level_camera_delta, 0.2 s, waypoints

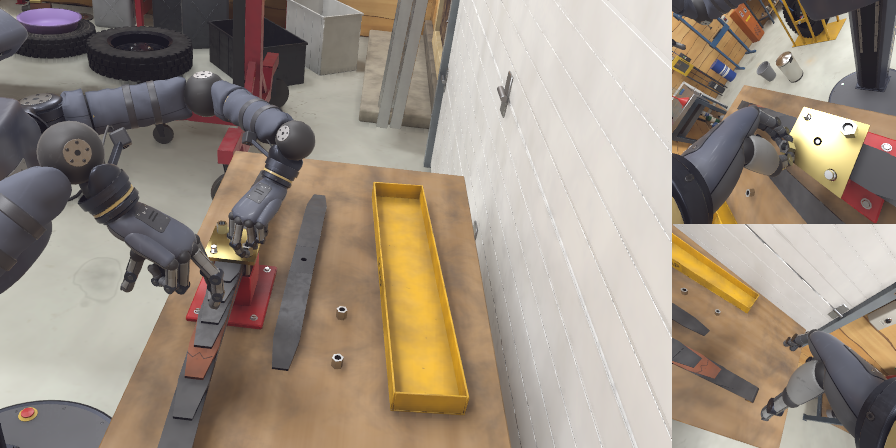R -169 572 716, 0 100 0, 100 0 -10, 96, tips 15 -12 123, 23 106 124, 6 106 125, -10 40 66, -21 39 60. L -105 743 1076, 0 100 1, 63 -1 78, 12, tips 14 -32 124, 24 -59 125, 6 -60 125, -10 -40 61, -21 -40 55. Base. Camera 892, 5 53 85, 100 -8 0

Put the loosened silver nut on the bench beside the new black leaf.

R500500500t500500500i500500500m500500500r500500500l501500500 L499500500500444500488t503481493i498509497m500508497r500500497l500500499 B500500500
